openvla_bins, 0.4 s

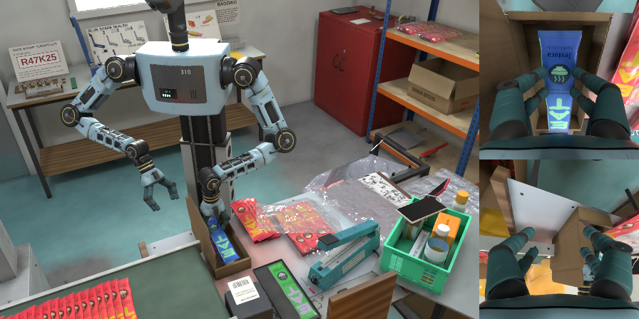R -284 160 1511, 45 89 11, 71 -42 57, 70, tips 19 -43 131, 19 43 131, -19 43 131, -19 -43 131. L -94 251 1496, 5 83 56, 92 -26 31, 34, tips 19 26 131, 19 -25 131, -19 -24 131, -19 26 131. Base. Camera 1114, -5 -83 -56

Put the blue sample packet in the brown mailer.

128 128 128 128 128 128 160 128 128 128 128 128 128 128 128 128 128 128 128 129 150 142 128 128 128 44 128 128 128 128 128 128 128 128 128 128 128 128 128 128 128
